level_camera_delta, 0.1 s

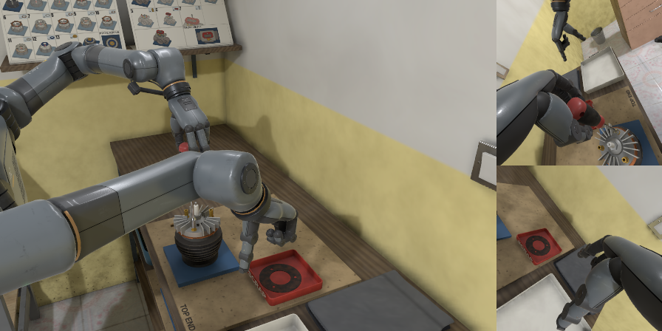R 27 454 600, 0 100 0, 68 0 73, 71, tips 17 -13 122, 29 105 124, 6 43 74, -13 40 66. L -145 390 879, -1 100 1, -64 -1 77, 39, tips 17 -19 123, 26 -75 125, 6 -74 124, -13 -40 63. Base. Camera 738, -1 43 90, 100 2 0

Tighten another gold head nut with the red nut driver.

R501501499t500500500i500500500m500500500r500500500 L501500499499451499501t500500500i500500500m500500500r500500503
